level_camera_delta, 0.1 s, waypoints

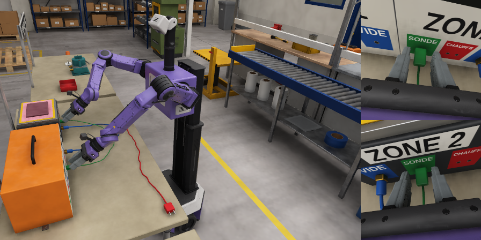R -642 798 1372, -71 62 -32, -41 0 91, 38. L -456 800 965, -77 54 -34, -40 0 92, 38. Base. Camera 871, 2 49 87, 100 -5 0

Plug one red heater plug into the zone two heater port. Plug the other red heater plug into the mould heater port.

R549468517500500500500 L554467503499500500500 B500500500
